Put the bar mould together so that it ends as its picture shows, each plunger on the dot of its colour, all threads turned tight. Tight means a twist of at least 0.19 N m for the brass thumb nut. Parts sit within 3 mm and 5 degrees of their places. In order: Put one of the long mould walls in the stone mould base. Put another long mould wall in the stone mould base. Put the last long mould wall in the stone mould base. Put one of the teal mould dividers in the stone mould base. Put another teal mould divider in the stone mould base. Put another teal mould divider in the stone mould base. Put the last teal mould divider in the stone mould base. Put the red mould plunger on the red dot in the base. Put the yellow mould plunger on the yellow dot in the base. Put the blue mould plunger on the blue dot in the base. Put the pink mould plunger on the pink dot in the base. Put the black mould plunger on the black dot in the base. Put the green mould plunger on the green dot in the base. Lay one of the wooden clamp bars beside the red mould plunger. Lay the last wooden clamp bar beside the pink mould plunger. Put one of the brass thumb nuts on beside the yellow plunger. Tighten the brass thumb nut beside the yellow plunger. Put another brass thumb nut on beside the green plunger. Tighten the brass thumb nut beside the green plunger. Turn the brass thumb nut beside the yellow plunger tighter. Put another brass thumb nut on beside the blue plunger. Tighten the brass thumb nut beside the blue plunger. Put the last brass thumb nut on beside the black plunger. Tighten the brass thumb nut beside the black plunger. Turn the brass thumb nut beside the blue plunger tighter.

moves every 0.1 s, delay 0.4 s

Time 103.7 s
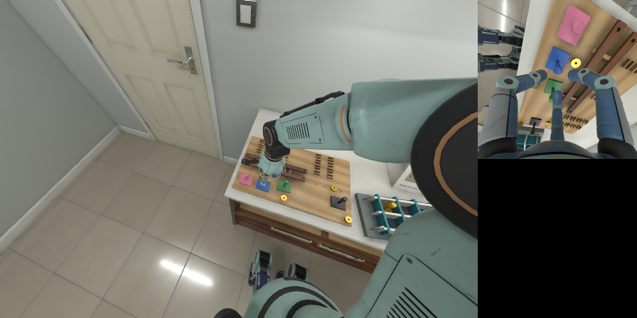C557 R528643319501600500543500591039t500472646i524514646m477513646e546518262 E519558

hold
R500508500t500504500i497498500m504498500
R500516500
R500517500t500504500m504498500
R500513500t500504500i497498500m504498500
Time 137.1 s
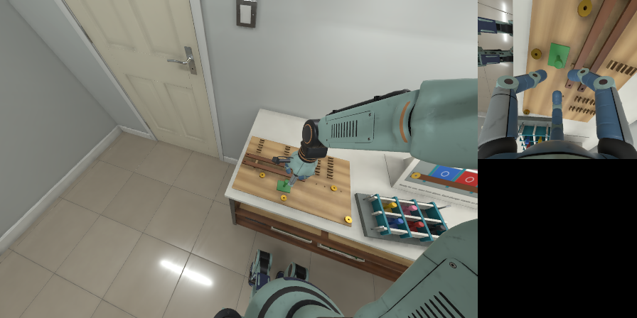C557 R550641318500600500553500585039t500472646i524514646m476513647e555516259 E519558

hold
hold
R501508499t500504500i496498500m504498500
R501515498
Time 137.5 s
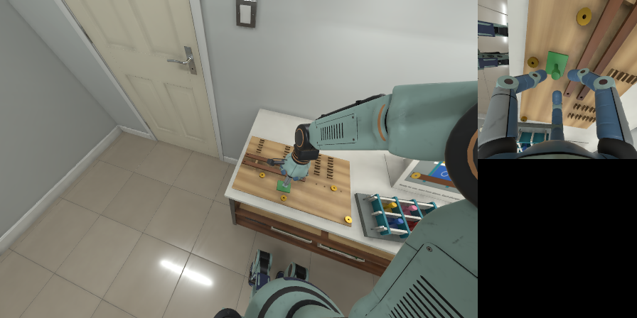C557 R550644318500600500553500585039t500472646i524514646m476513647e554517261 E519558

R501517498t500504500i496498500m504498500
R500513499t500504500i496497500m504498500
R500509500t500504500i496497500m504498500
R500506500t500504500i496497500m504498500
Rt500504500i496498500m504498500
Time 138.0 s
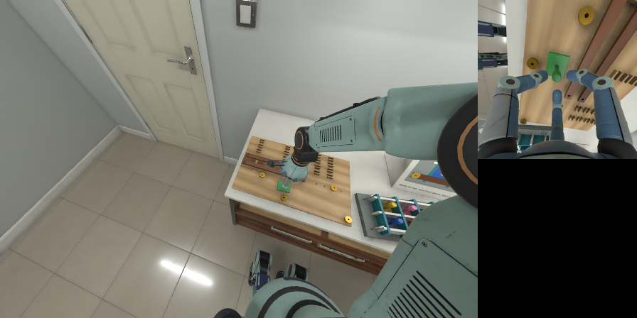C557 R550648318500600500553500585032t500476646i521512647m479512647e555519264 E519558

R500501500t500504500i496498500m504498500
Rt500504500i495498500m505497500
Rt500504500i495498500m505497500
Rt500499500i499499499m501499499
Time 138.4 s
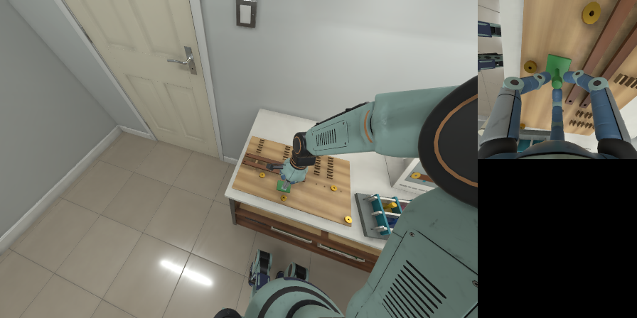C557 R550652318500600500553500585022t500481646i516509647m483509647e555520266 E519558

R500498500t500508496i489493493m511494493
R500486500t500517491i479488485m521488485
R501471500t500523487i472485479m528485479
R503454499i473485480m527485480
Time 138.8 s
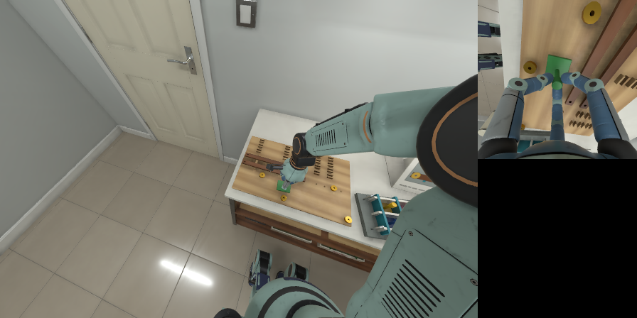C557 R550652318500600500553500585015t500484647i513508647m487508648e555520266 E519558

R509446498
R528454494
R548470489500499500500
R560486486
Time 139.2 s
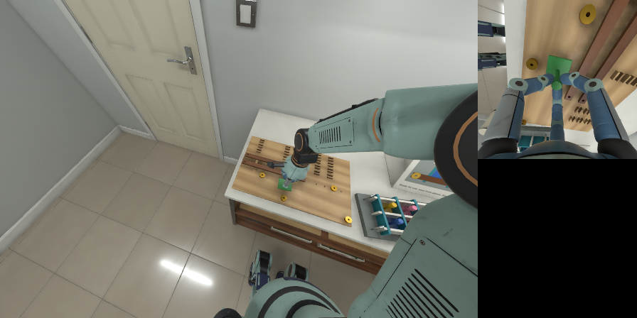C557 R550643317500600500553500585011t500486646i512507646m488507646e555515257 E519558

R563496485499498499500
R564500485
R565501485500499499500
R565501485500499499500
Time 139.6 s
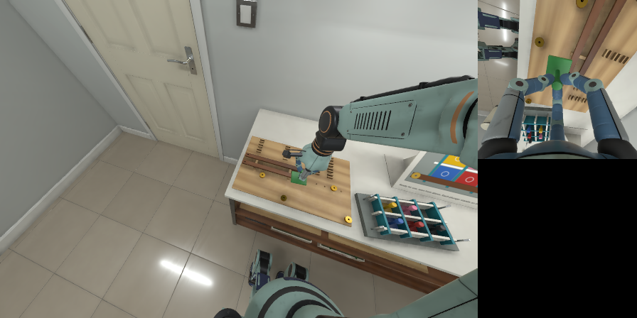C557 R565626315499600501552500585011t500486646i512507646m488507646e559510246 E519558

R566501485500498499500
R565501485
R565501484499499498500
R564501484499499498500
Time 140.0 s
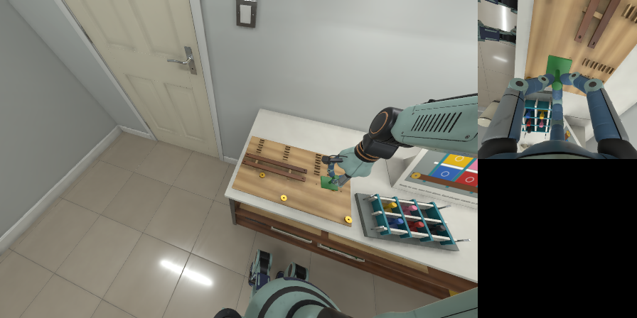C557 R592626309499600501550500586011t500486646i512507646m488507646e565511246 E519558

R566501484500498499500
R564501485
R565501484500499499500
R564501485499499499500
